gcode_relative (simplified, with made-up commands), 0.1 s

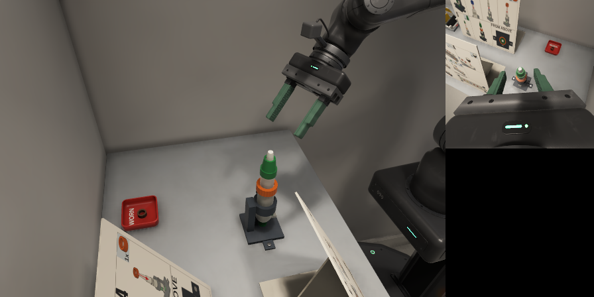R 506 -41 287, 63 29 -72, 42 -91 0, 59. Camera 752 417 652, -20 -74 -65, -97 26 0

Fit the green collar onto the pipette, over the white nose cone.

G91 G1 X-2.0 Y-0.9 Z7.1
